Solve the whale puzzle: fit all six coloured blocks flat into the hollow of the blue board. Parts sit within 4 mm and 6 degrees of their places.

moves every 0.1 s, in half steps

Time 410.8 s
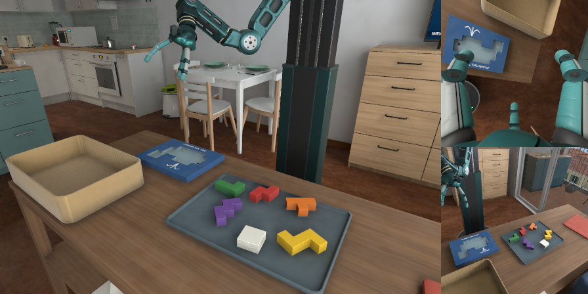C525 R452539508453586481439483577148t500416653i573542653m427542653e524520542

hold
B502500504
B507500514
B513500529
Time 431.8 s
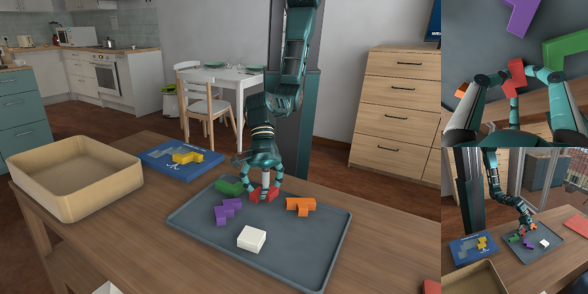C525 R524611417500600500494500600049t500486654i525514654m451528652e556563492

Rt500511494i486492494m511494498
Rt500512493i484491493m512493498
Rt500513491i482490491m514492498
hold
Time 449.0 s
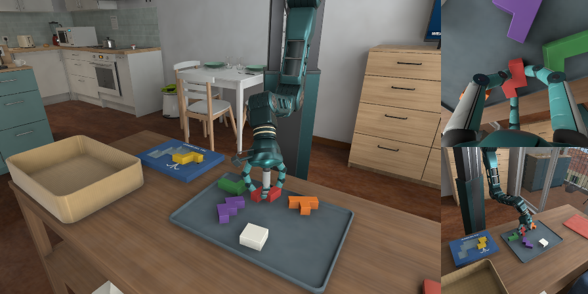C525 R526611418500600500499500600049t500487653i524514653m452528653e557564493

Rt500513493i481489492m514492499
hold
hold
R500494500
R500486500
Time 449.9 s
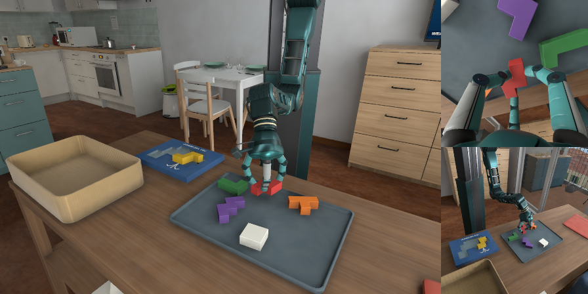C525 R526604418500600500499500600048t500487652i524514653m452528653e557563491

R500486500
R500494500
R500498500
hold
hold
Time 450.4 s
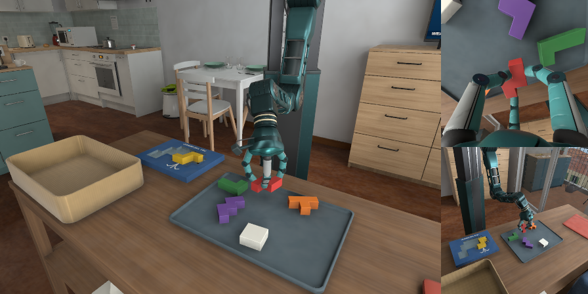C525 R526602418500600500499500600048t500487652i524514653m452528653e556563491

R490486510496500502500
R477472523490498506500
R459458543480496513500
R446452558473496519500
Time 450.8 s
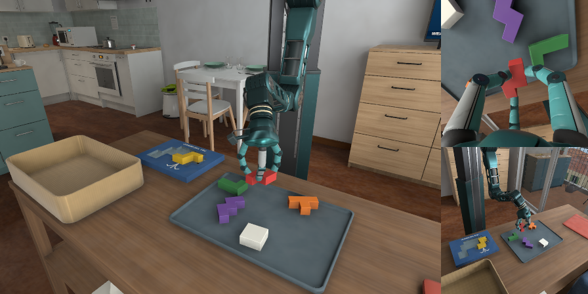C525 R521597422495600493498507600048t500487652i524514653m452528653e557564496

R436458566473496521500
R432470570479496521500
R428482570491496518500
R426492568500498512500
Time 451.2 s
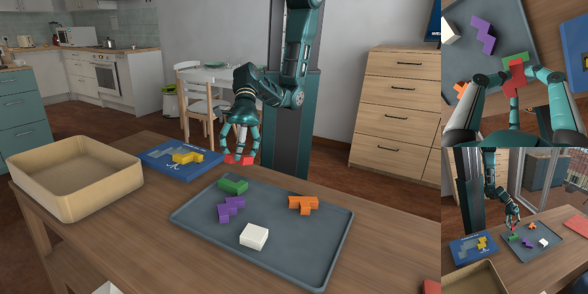C525 R506590437481595477492522597048t500487652i524514653m452528653e561566506

R424498568506498510500
R424500568508498508500
R424504568512496504500
R424512568514496498500
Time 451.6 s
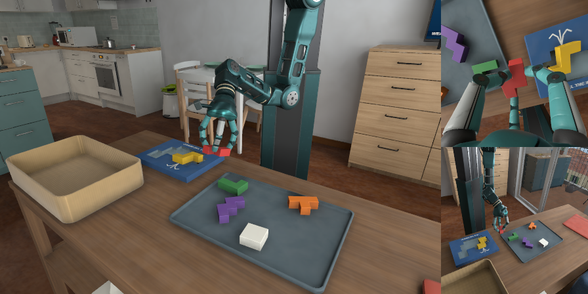C525 R489590451477595481489517598048t500487652i524514653m452528653e555566506

R424522566518496487500
R428530560519496481500
R440530550517496481500
R455526537514498486500
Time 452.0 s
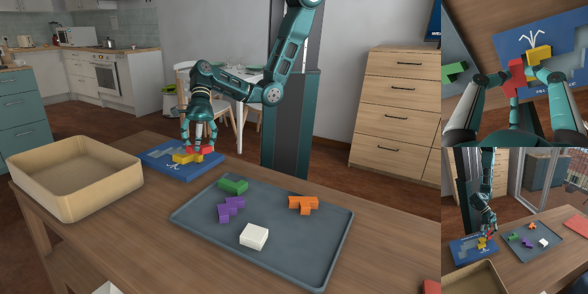C525 R475596465488599492487506599048t500487652i524514653m452528653e539561504

R473518525508498490500
R484510515504500494500
R492504508502500498500
R496502504
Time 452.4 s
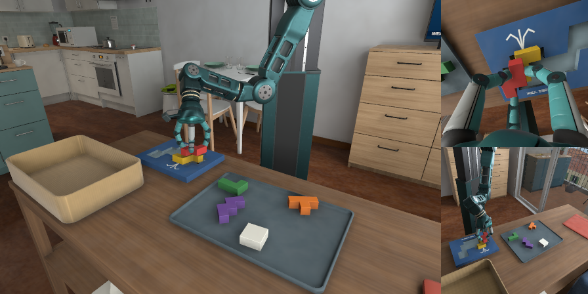C525 R470599469494600496486503599048t500487652i524514653m452528653e533559504

hold
R498500500
hold
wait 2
R502502500
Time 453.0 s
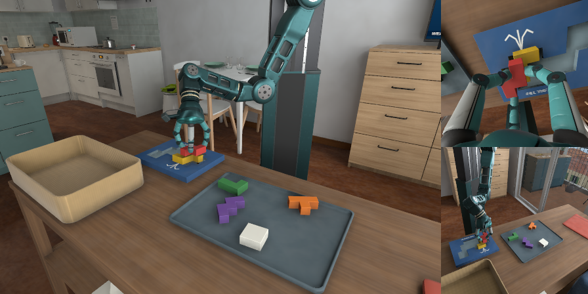C525 R470599469494600496486503599048t500487652i524514653m452528653e533559504

R500508500502500498500
R500510500
R500510498
R500510500
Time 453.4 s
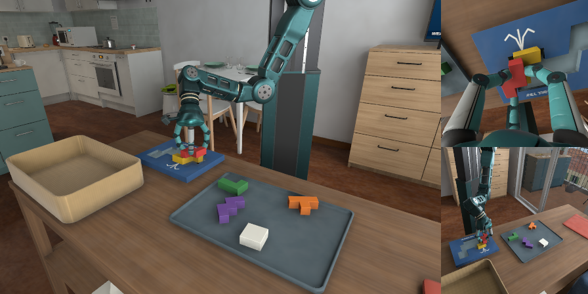C525 R470601469495600497486502599048t500487652i524514653m452528653e533559504

R500510500
R500510500t500501500i497498499m502499500
R500514500t500502501i496498499m504498500
R500518500i494496498m505497500
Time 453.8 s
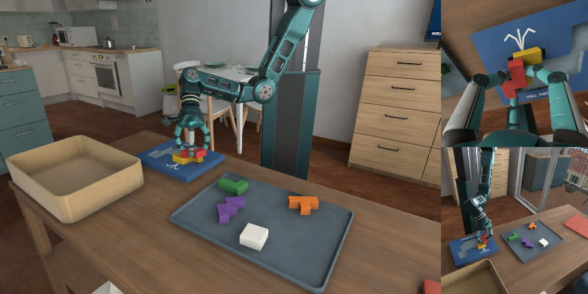C525 R470603469494600497486502599050t500486654i525514653m451528653e533559504

R500516500t500505500i491495496m508496499
R500512500t500508498i489494496m509495499
R502512500t500510496i487493495m511494499
R502514500
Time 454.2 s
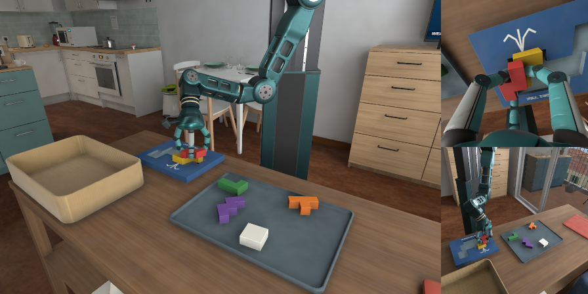C525 R470604469494600497486502599048t500486655i524514653m452528652e534559504

R500500500
Rt500503496i497498500m502499501
Rt500505494i495497500m503498501
Rt500507492i494496499m505497501
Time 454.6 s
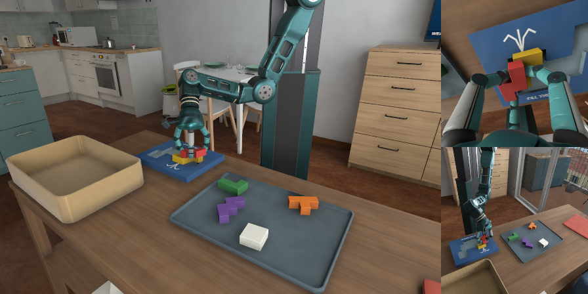C525 R470604469494600497486502599049t500485652i524514653m452528653e534559504

Rt500510492i492495499m507496501
Rt500512493i490494497m508495500
Rt500514496i488493496m509495499
R500498500
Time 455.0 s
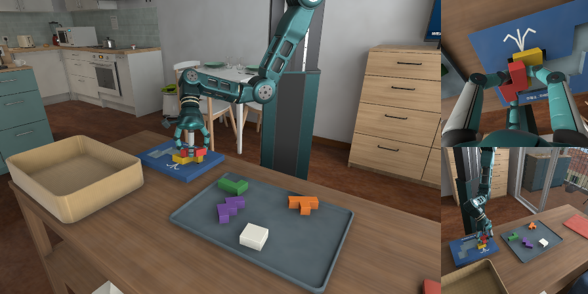C525 R470603469494600497486502599048t500486651i524514654m452528653e534559504

R502494500
R500490500t500502501i496498497m502499499
R500488500t500503501i494497496m504498499
R500490500t500505501i493496495m505497499
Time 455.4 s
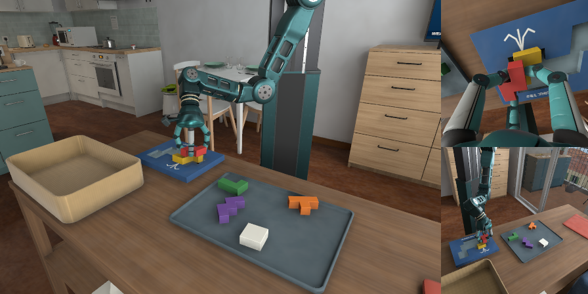C525 R470602469495600497486502599049t500485654i524514653m452528652e533559504

Rt500508498i491495494m507496499
Rt500511496i489494495m508495500
Rt500513492i488493496m509495500
R502498498
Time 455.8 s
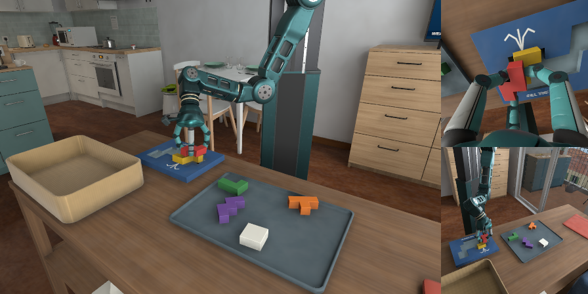C525 R470601469495600497486502599048t500486654i524514652m452528652e533559504

R514490490498500504500
R527480477494502510500t500503497i497498501m502499500
R547470460489504518500t500504497i495497502m503498501
R566464446483504523500t500506495i493496501m505497501
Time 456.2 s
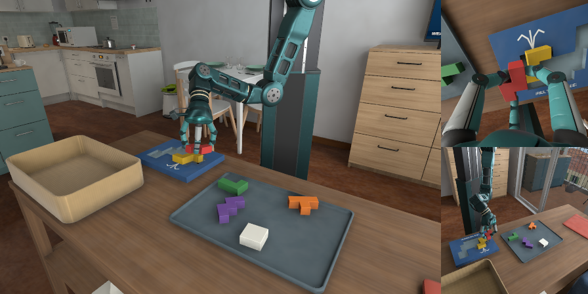C525 R477596462485598491488507599050t500485653i525514654m452528653e541562504

R576468440481504521500t500509495i490494499m506496501
R576476436482504515500t500511495i488493496m508495500
R574486434486504504500t500513496i488493494m509495500
R572494434488502496500
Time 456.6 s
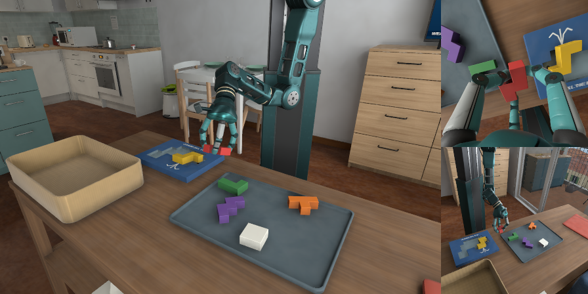C525 R493592448476595481490517598048t500486653i524514655m452528653e557566507

R572500432490502492500
R574504432494502492500t500503499i497498496m503499499
R574508432498504490500t500504498m504498498
R572514432504504486500t500505498i496498496m505497498
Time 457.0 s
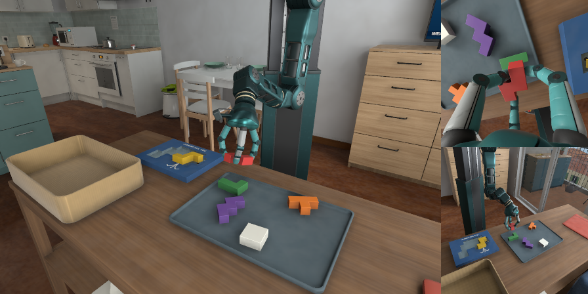C525 R509593433482596479494521598050t500486653i525514652m452528652e562566507

R568522432515502479500t500508496i493496495m507496497
R564528432523502477500t500509496i490494496m508495499
R552528442523504479500t500511494i488493496m509495500
R541526459520504485500
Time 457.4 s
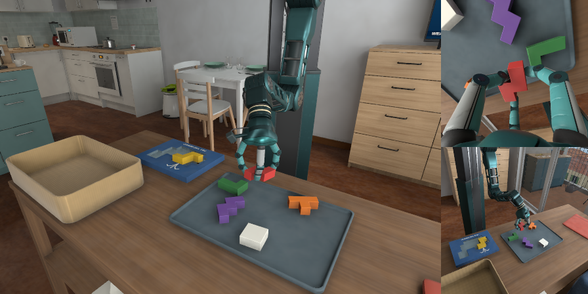C525 R522599421497600495498505600048t500486653i524514652m452528651e557564496

R527518475514502492500
R518510485508500496500t500503499i496498501m502499502
R508504492502500498500t500504500i494497502m504498503
R504502496500500498500t500506499i492495501m505497503
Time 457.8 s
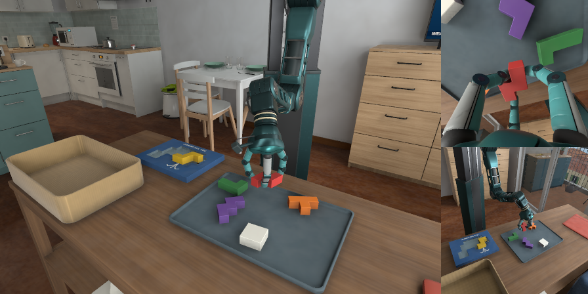C525 R526601418500600500499500600050t500485654i525514655m451528653e556563491

Rt500508498i489494499m507496502
Rt500510496i487493496m508495500
Rt500512494i488493494m510494498
hold
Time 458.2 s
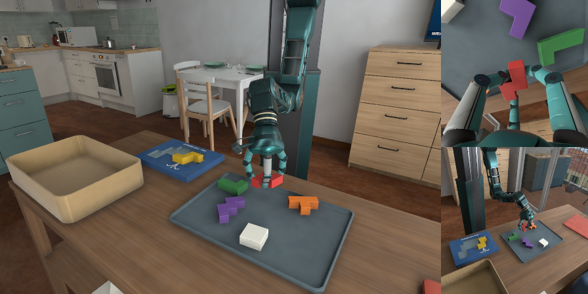C525 R526601418500600500499500600048t500486654i524514655m452528654e556563491

hold
R500502500t500503498i497499496m502499498
R500506500t500504496i498499496m503498497
R500508500t500506495
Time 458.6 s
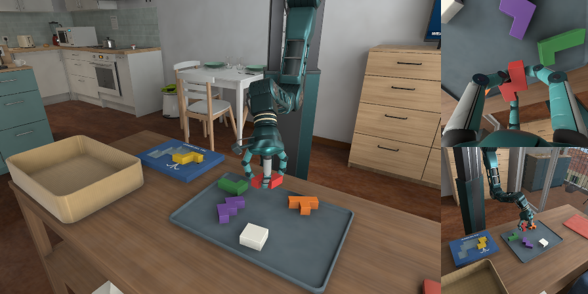C525 R526602418500600500499500600050t500486653i525514652m452528651e556563491

R500510500t500508495i494496496m506497498
R500512500t500510496i491495497m507496500
R500512500t500511497i488493497m509495502
R500510500
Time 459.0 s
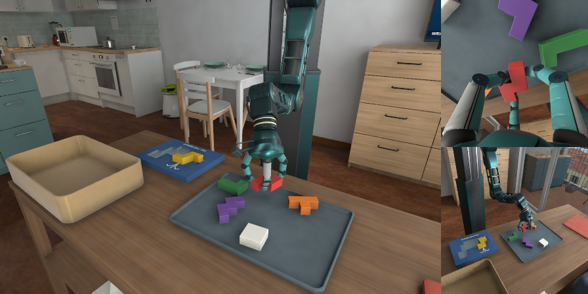C525 R526605417500600500499500600049t500487653i525514652m452528652e557563491

R500510500
R500512500t500502499i496497500m503498501
R500512502t500503498i494496499m504498500
R500512502t500505498i491495499m506497500
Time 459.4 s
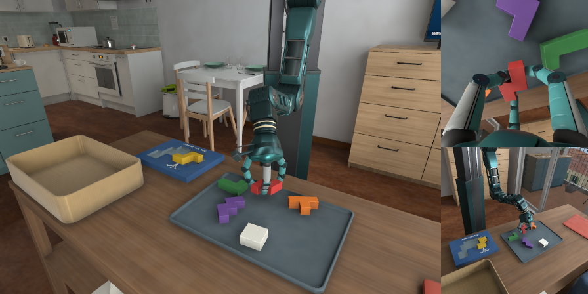C525 R526607418500600500499500600050t500486653i525514654m452528653e557563492

R500510500t500507496i489493497m507496499
R500510500t500509496i487492496m509495499
R502510500t500511495i485492493m510494498
R502512500
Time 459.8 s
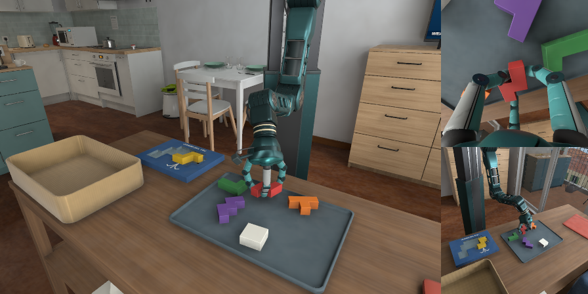C525 R526609418500600500499500600048t500486653i524514654m452528652e557564492

R500512500
R500510500t500503499i498499498m502499501
R500510500t500504499i496498497
R500510500t500506498i494497496m504498502
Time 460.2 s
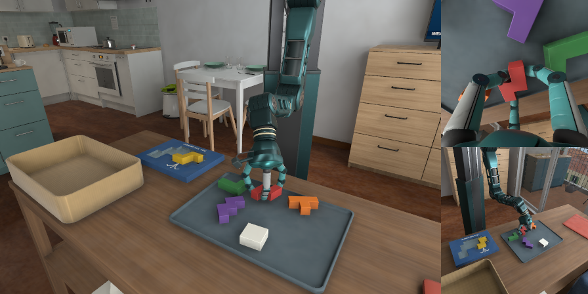C525 R526612418500600500499500600050t500486653i525514653m451528653e557564493

R500506500t500508497i492495495m506497501
Rt500510496i490494496m508495501
Rt500512495i488493496m509495500
hold
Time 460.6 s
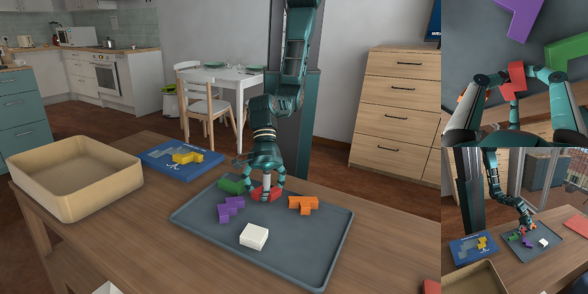C525 R526612418500600500499500600048t500487653i524514652m452528654e557564493

hold
hold
Rt500486499i511506500m491505500
Rt500489496i512507499m487508499
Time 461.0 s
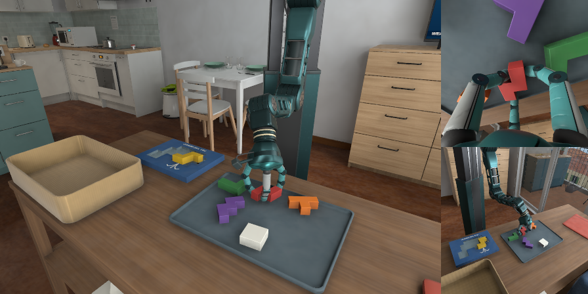C525 R526612418500600500499500600055t500482653i527515652m449529654e557564493

Rt500489496m484509498
Rt500492499m495503499
Rt500498502i499499500m499501499
Rt500501503i496498501m504498499
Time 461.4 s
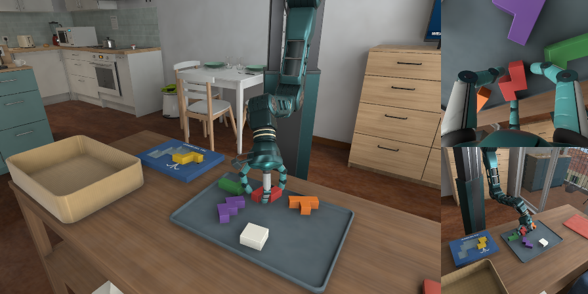C525 R526612418500600500499500600073t500473651i535520652m443533653e557564493

Rm507496499
Rt500502501m505497500
Rt500501500m501500500
Rt500501500m498501500
hold
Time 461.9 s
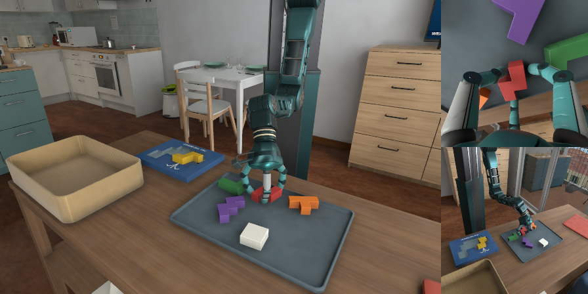C525 R526612418500600500499500600065t500476653i532518652m446531652e557564493

Rt500501500m498501500
R500498500
R500486500
R500472500
R500464498
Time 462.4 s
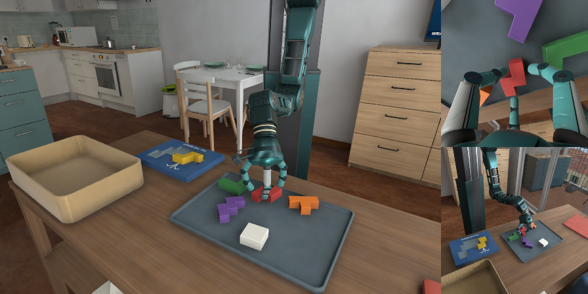C525 R526608418500600500499500600066t500476653i532518652m446531652e557564492

R500462498
R500462500
R500464502
R500478500
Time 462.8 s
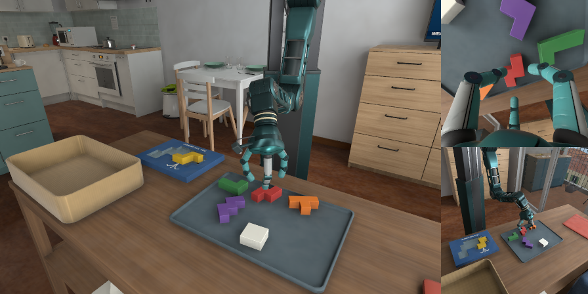C525 R526601418500600499499501600066t500476653i532518652m446531652e556563491

R500492500
hold
hold
R500510500500504500500
R502520500500508500500
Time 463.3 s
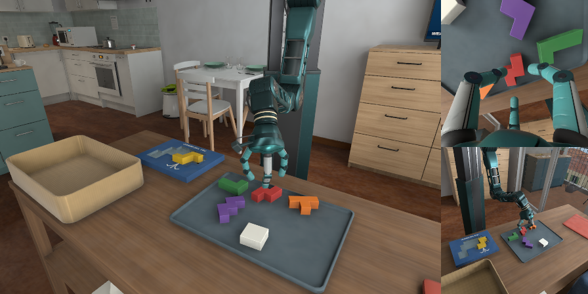C525 R526601418500600500500500600066t500476653i532518652m446531652e556563491

R502530502502508500500
R502534502
R500534502
R500528500
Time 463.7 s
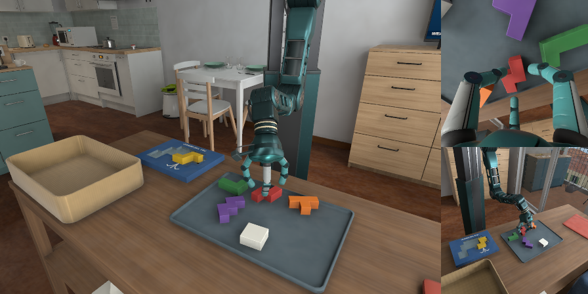C525 R526608418500600501503499600066t500476653i532518652m446531652e557564492

R500518500
R500510500
R500504500
hold
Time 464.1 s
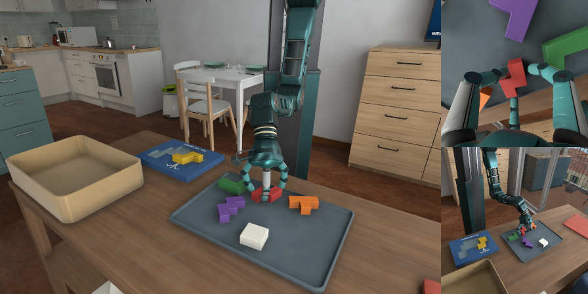C525 R526611418500600501504499600066t500476653i532518652m446531652e558564493

hold
hold
Rt500511500i490494500m508496500
hold
Ri492495500
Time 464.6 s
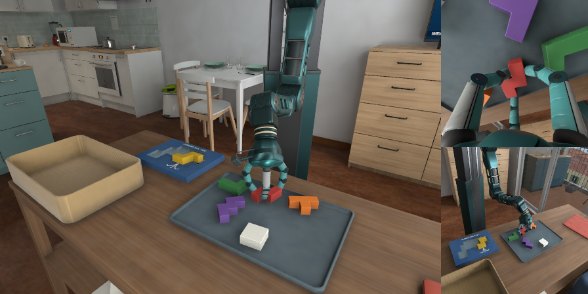C525 R526611418500600501503499600051t500485653i525514653m451528652e558564493

Rt500505499
Rt500507498i494496499m505497500
Rt500509497i491495498m507496500
Rt500511496i488493496m509495500
Rt500513495i486492495m511494500
Rt500514493i485491493m512493499
Rt500514492i483490492m514492499
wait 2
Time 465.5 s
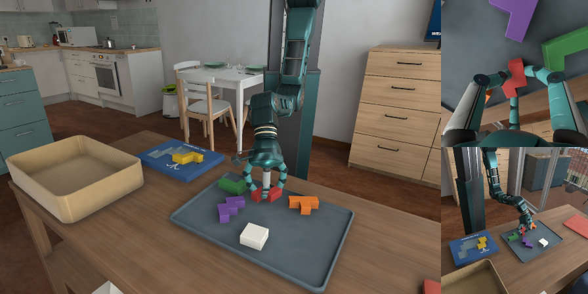C525 R526611418500600501503499600048t500487653i524514653m452528653e558564493

R500494500
R500484500t500502500i496498499m503498500
R500472498t500503499i495497497m504498499
R500466498i493496496m505497499
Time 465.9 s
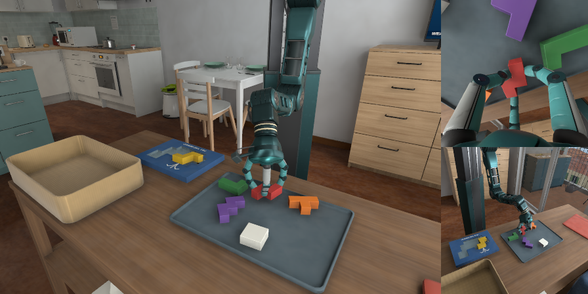C525 R526607418500600501503499600050t500486654i525514653m451528653e557564492

R500468500t500507497i490494495m507496499
R500476502500500500500t500509495i488493495m509495499
R500486500t500510494i486492495m510494500
hold
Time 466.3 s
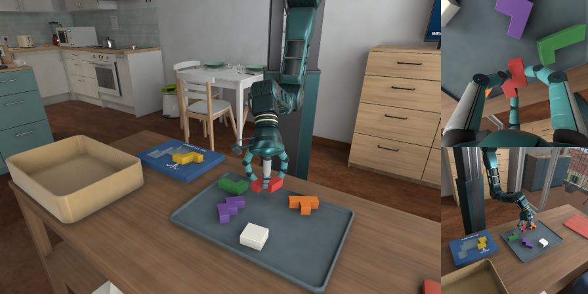C525 R526602418500600500504500600049t500486653i524514652m452528652e557563491

hold
Rt500502500i497498500m502499500
Rt500504501i496497500m503498501
R500498500t500505500i493496499m505497501
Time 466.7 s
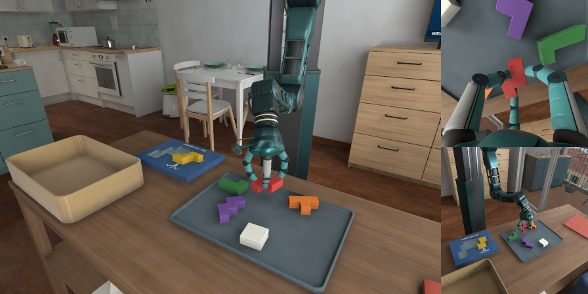C525 R526602418500600500504500600050t500485654i525514653m451528652e557563491

Rt500510499i490494498m510494501
Rt500514496i486492496m515492499
Rt500517493i483490494m518489498
Rt500519489i480489491m520489497
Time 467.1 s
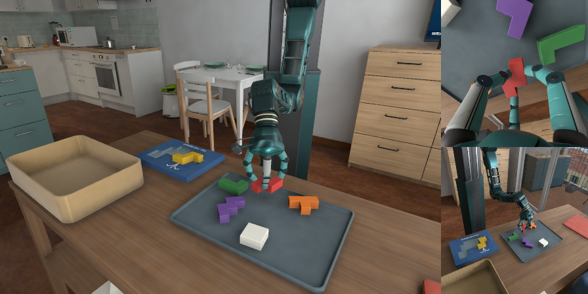C525 R526602418500600500504500600048t500487656i524514655m452528653e557563491

Rt500519487m521488497
Rt500517487
hold
hold
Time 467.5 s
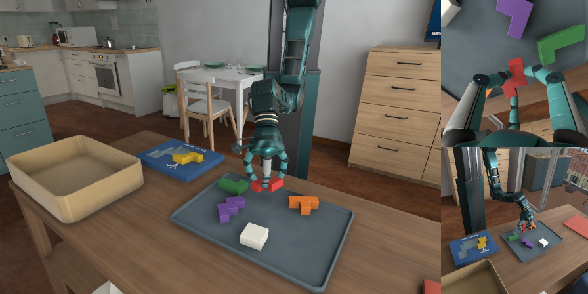C525 R526602418500600500504500600047t500487652i524514654m452527653e557563491

hold
hold
R490486510496500502500
R477472523490498506500
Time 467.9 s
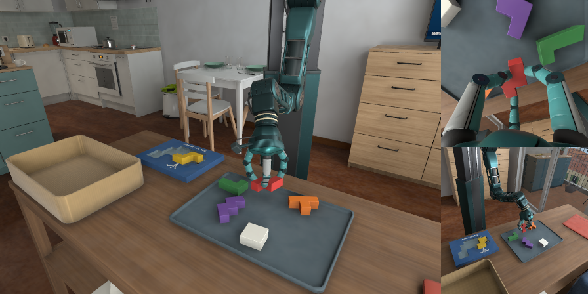C525 R525601418499600499504501600047t500487652i524514654m452527653e557563492

R459460543480496513500
R446454558473494519500
R436458568473494523500
R432470570479494523500
